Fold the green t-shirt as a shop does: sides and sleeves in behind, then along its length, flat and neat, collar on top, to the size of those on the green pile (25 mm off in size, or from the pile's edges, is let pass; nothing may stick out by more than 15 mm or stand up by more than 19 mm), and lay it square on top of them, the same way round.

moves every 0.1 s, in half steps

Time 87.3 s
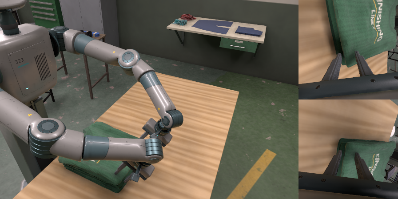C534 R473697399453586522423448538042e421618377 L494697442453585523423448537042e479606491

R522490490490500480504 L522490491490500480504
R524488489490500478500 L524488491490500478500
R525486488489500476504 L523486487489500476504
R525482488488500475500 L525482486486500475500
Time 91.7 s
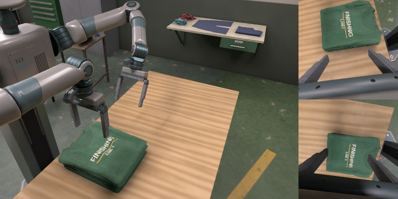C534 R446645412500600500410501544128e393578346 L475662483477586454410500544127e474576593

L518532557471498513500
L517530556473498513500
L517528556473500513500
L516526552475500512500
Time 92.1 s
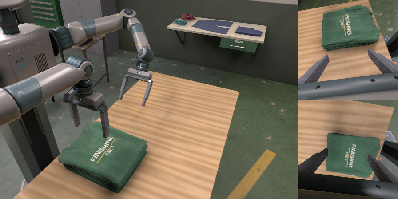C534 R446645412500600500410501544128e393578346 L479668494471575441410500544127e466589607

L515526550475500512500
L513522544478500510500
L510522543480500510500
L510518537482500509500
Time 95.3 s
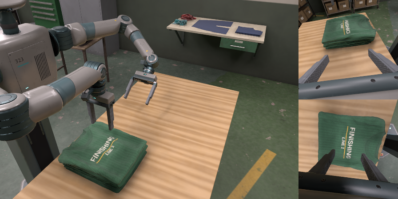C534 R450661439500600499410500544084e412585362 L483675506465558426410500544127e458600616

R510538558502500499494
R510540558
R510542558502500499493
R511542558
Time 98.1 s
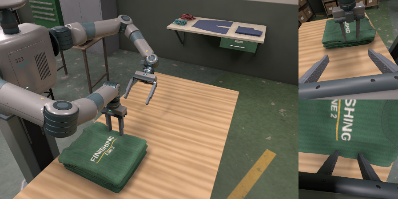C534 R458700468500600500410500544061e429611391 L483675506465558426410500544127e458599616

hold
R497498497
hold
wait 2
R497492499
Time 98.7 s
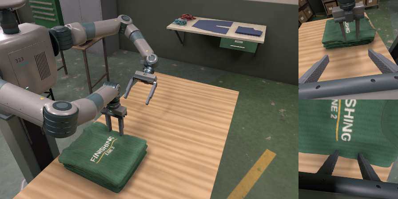C534 R458700468500600500410500544061e429611391 L483675506465558426410500544127e458599616

R497484499
R497476499
R498470501
R498462501
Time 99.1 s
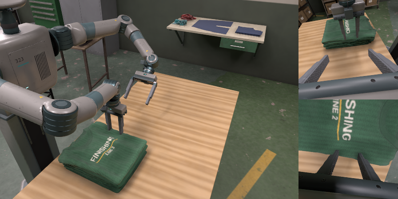C534 R458696468500600500410500544061e429609390 L483675506465558426410500544127e458599616

R498456501
R496452500
R496450500
R497448499
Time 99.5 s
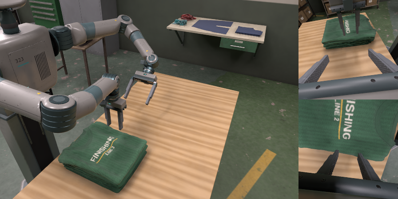C534 R458688468500600500410500544061e430605390 L483675506465558426410500544127e458599616

R497450499
R493456492
R491462486
R491476486
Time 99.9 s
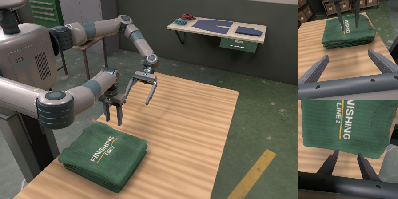C534 R457681467500600500410500544061e429600388 L483675506465558426410500544127e458599616

hold
hold
hold
R495496491
R489494483500500500504
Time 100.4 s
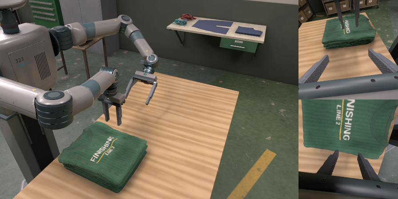C534 R457680465500600500410500544061e429599387 L483675506465558426410500544127e458599616

R485492472
R483494466502500499503
R479494463
R478494459500500500504
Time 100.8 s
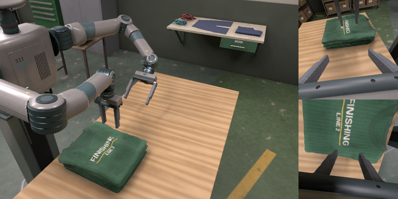C534 R454679460500600500410500544072e426598381 L483675506465558426410500544127e458599616

R475494456
R475494452500500500503e477488457
R472494449
R470494445500500500504
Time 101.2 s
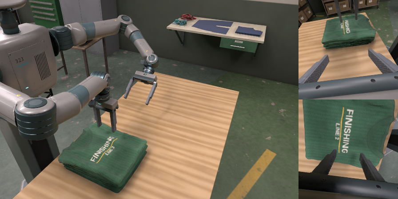C534 R450678452500600500410500544079e422596374 L483675506465558426410500544127e458600616

R469496441
R468496439498500501504
R468498439
R467498438500500500504
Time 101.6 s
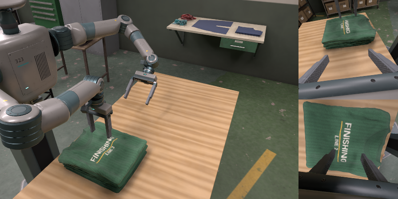C534 R445678441500600500410500544087e415596365 L483675506465558426410500544127e458600616

R466500434
R465502432500500500503
R465504430
R465506430500500500503
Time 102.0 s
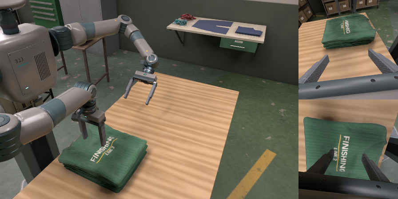C534 R439678429500600500410500543093e406596354 L483675506465558426410500544127e458600616

R465508430e443498451
R463510433
R467510438
R469512441
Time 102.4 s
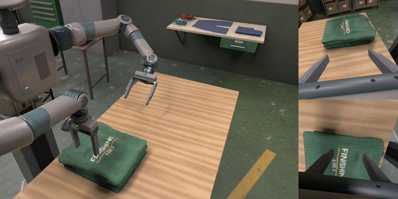C534 R434680418500600500410500544092e395596345 L483675506465558426410500544127e458600616

R470518445
R471524447
R475530456
R480532465
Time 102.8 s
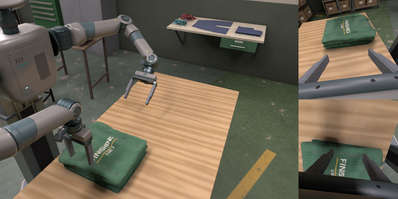C534 R430685409500600500410500544092e386599339 L483675506465558426410500544127e458600616

R488536479
R494536490
R497536497
R498534501
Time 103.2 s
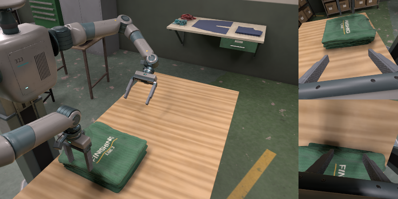C534 R429690408500600500410500544092e384603338 L483675506465558426410500544127e458600616

R499532503
R500530504e512512508
R502526506e515512511
R502522506
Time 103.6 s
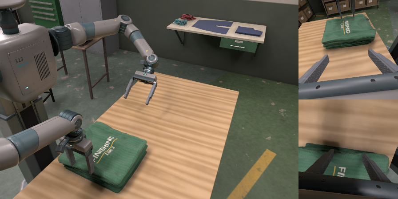C534 R429696408500600500410500544092e385605339 L483675506465558426410500544127e458600616

R500520506
R500518504
hold
hold
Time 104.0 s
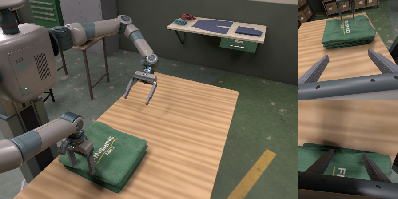C534 R430699409500600500410500544092e386608340 L483675506465558426410500544127e458600616

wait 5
R497494499
R497488499
R498478501
R498472501
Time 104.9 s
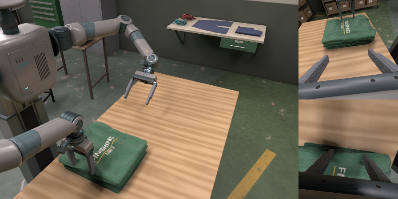C534 R430698409500600500410500544092e386607340 L483675506465558426410500544127e458600616

R497464499
R497456499
R497448499
R497440499
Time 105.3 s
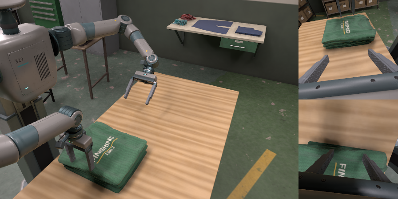C534 R430691409500600500410500544092e386603339 L483675506465558426410500544127e458600616

R497434499
R498428501500500500513e502452499 Le505502496
R500424504e503448501
R501420508498500501513
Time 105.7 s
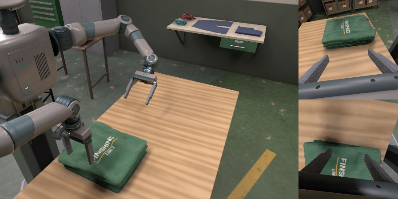C534 R430679409500600500410500544105e385595339 L483675506465558426410500544127e458600616

R502420512
R503420514500500500510
R503426514
R502436512
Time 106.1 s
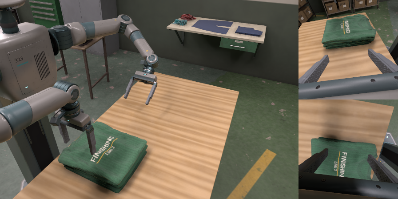C534 R431665412501600500410501544128e387587340 L483675506465558426410500544127e458599616

R500460506
R499480503
hold
hold
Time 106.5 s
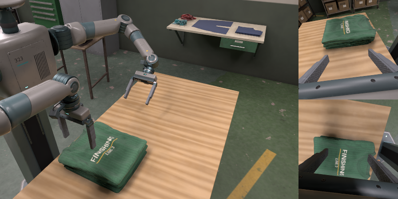C534 R431660413500600500410500544128e387584340 L483675506465558426410500544127e458599616

hold
R493502498500500500494
R486506497500500500485
R481510495
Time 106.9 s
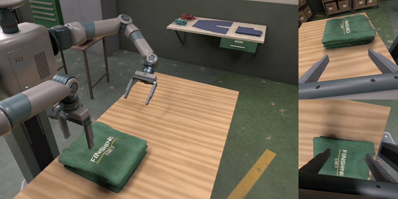C534 R430661412500600500410500544113e387584340 L483675506465558426410500544127e458599616

R478514493500500500491
R476516494
R474518495500500500489e486506491
R470520494
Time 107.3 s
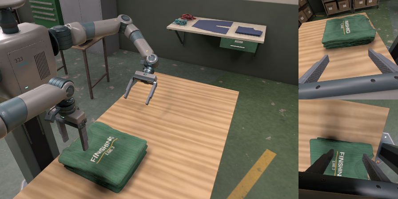C534 R427664412500600500410500544093e385586339 L483675506465558426410500544127e458599616

R470522494500500500490
R469524493
R469528493500500500489
R467530491
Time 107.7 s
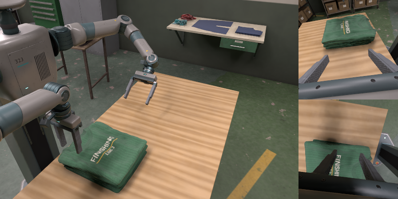C534 R422669410500600500410500544072e382588337 L483675506465558426410500544127e458600616

R467532493500500500491
R467534493
R467536493500500500491
R469536493
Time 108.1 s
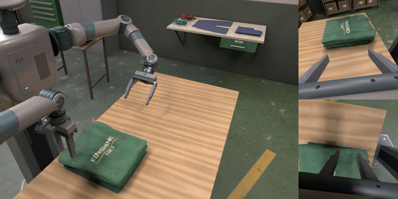C534 R416675409500600500410500544054e379592335 L483675506465558426410500544127e458600616

R469538493500500500492
R467540493
R466542494500500500493
R467544493e482526492
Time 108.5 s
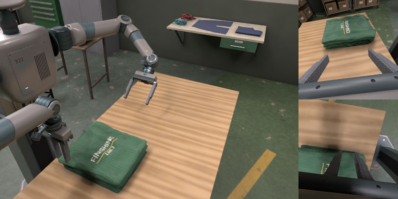C534 R411682408500600500410500544039e375598334 L483675506465558426410500544127e458600616

R470546494500500500497
R476548494
R481548496
R489548498
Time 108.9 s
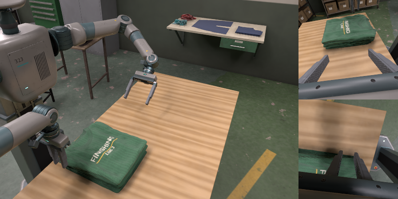C534 R408690407500600500410500544036e373603333 L483675506465558426410500544127e458600616

R495548498
R497548499
R498544501
R501536508
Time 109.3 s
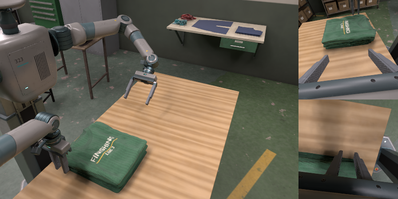C534 R407699407500600500410500544036e373609333 L483675506465558426410500544127e458600616

R506528515
R507516519
R508508521
R508500521e525500510
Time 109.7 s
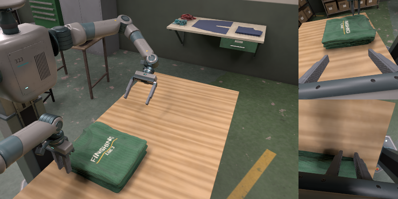C534 R409702410500600500410500544036e376613335 L483675506465558426410500544127e458600616

R507498519e526498512
R506498517
R505500513
R504500509
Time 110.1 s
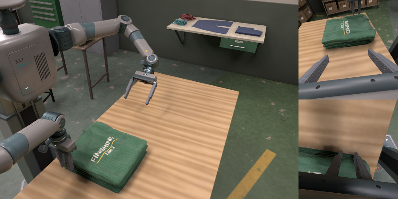C534 R410702413500600500410500544036e380613337 L483675506465558426410500544127e458600616

hold
hold
hold
R493498492
R489498483
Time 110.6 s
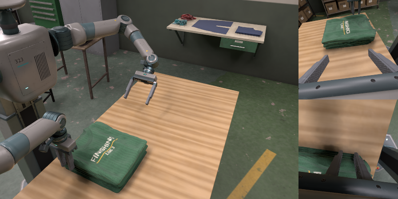C534 R411702414500600500410500544036e381613337 L483675506465558426410500544127e458600616

R486496475
R486492473
R484478476
R485464478500500500506
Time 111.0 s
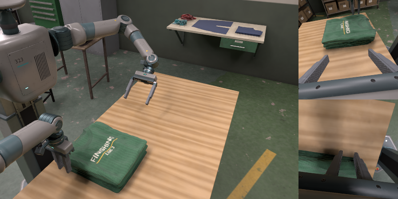C534 R409701410500600500410500544036e375611335 L483675506465558426410500544127e458600616

R492448484
R501438491500500500517e493456492
R509432496e503450497
R515428501500500500515e511442500
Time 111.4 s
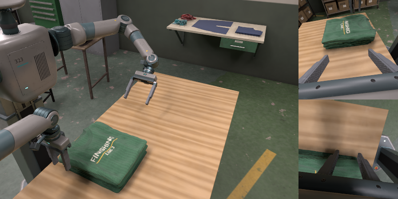C534 R408691407500600500410500544059e373604333 L483675506465558426410500544127e458600616

R520426501e511446502
R522426502500500500514e512448504 Le503504497
R523428504e512450504
R524432506500500500513
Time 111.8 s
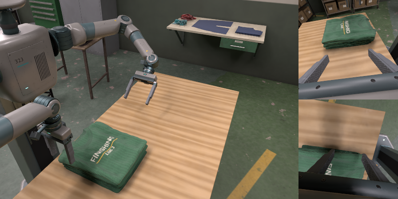C534 R413678408500600500410500544088e375595333 L483675506465558426410500544127e458600616

R524436508
R526438507500500500511
R527442509
R525446510500500500510
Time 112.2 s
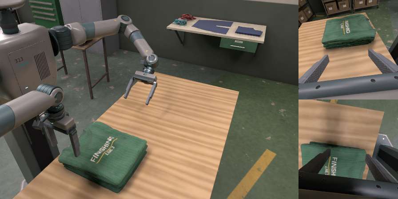C534 R417667409500600500410500544112e378588335 L483675506465558426410500544127e458600616

R523454510
R523458508500500500506
R521466509
R516470507
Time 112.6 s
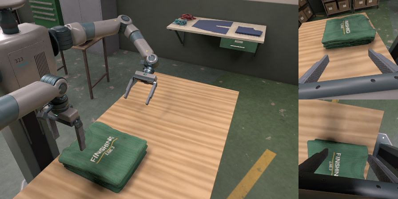C534 R421661411500600500410500544128e381583337 L483675506465558426410500544127e458600616

R508482505
hold
hold
hold
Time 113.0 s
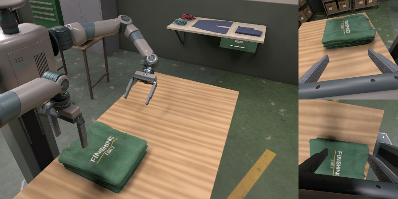C534 R423658412500600500410500544128e382582338 L483675506465558426410500544127e458600616

hold
hold
hold
hold
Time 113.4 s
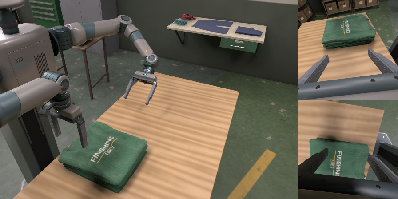C534 R423658412500600500410500544128e382582338 L483675506465558426410500544127e458600616

hold
hold
hold
hold
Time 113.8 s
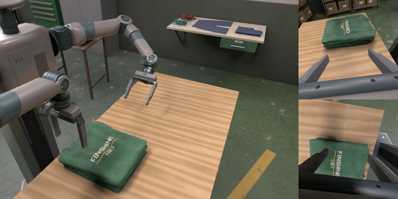C534 R423658412500600500410500544128e382582338 L483675506465558426410500544127e458600616

done
